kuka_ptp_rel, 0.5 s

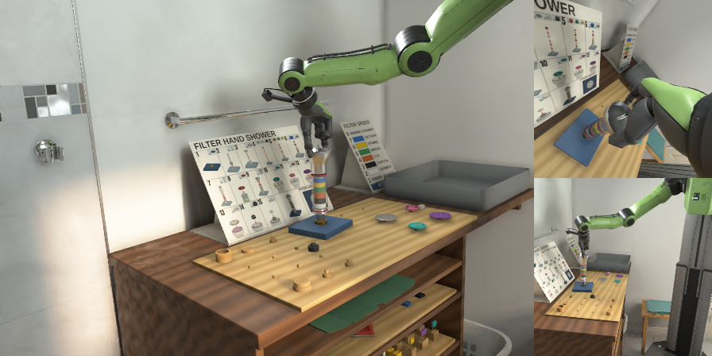R joints 32 39 48 -108 109, 403 -577 231, -7 8 -99, -76 -64 0, 43, tips 17 8 125, 15 89 125, 7 44 63, -10 42 56. Torso joints 929. Base. Camera 877 575 427, -27 -94 -21, -96 29 -6

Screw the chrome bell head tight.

PTP_REL {A1 -15.07, A2 2.55, A3 21.45, A4 10.82, A5 -37.49}
GRIP(53.0)
SET_thumb({thumb_x -0.8, thumb_y -5.5, thumb_z 0.0})
SET_index({index_x -0.3, index_y 4.1, index_z -0.1})
SET_middle({middle_x 0.0, middle_y -0.1, middle_z 9.4})
SET_ring({ring_x 0.0, ring_y -1.7, ring_z 8.6})
